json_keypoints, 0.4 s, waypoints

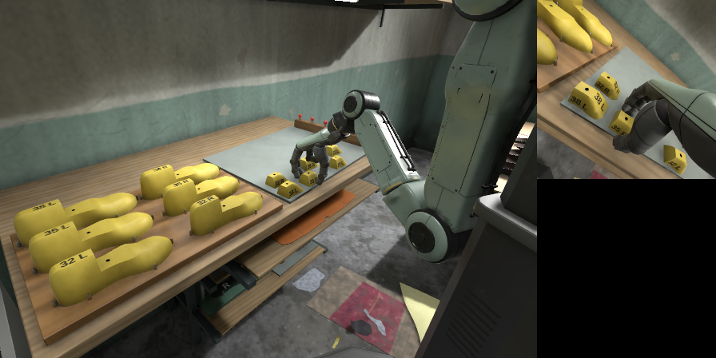R 439 83 30, -3 -1 -100, 87 49 -3, 55, tips 20 19 148, 31 94 150, 8 93 150, -13 48 79. Base. Camera -256 448 444, 83 -28 -48, -31 -95 2
{"arm": {"points": [442.5, 84.7, 150.2, 406.6, 64.6, 31.4, 471.9, 101.4, 29.2], "thumb": [20.0, 19.3, 148.5], "index": [30.9, 93.5, 149.9], "middle": [7.9, 93.2, 150.0], "ring": [-13.4, 48.3, 79.3]}, "base": [0.0, 0.0, 0.000]}

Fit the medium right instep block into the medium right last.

{"arm": {"points": [442.0, 84.4, 149.7, 408.3, 65.5, 30.7, 470.0, 100.2, 28.8], "thumb": [19.0, 22.3, 148.5], "index": [30.9, 90.0, 149.9], "middle": [7.9, 89.7, 150.0], "ring": [-13.4, 48.2, 78.7]}}
